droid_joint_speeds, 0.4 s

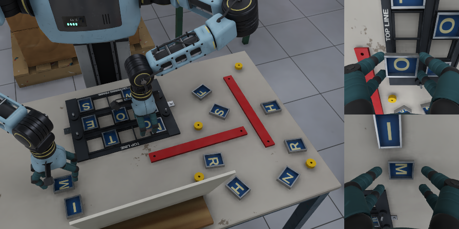R joints 90 29 -102 85 -89 78 -43, 518 -116 55, 0 1 -100, 15 -99 -1, 66, tips 19 -41 131, 19 41 131, -19 41 131, -19 -41 131. L joints 100 46 -112 125 87 -74 89, 368 138 61, 0 1 -100, -98 -19 0, 55, tips 19 36 131, 19 -35 131, -19 -36 131, -19 36 131. Torso joints 707. Base. Camera 1016 137 900, -62 8 -78, 13 99 0

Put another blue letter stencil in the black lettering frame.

[0.00, 0.00, 0.00, 0.00, 0.00, 0.00, -0.01, 0.41, 0.000, 0.000, 0.000, 0.000, 0.000, 0.000, 0.000, 0.000, 0.000, 0.000, 0.000, 0.000, -0.02, -0.03, 0.00, -0.01, -0.01, 0.00, 0.02, 0.65, 0.000, 0.000, 0.000, 0.000, 0.003, 0.000, 0.000, 0.003, 0.000, 0.000, 0.000, 0.000, 0.000, 0.000, 0.000, 0.000]
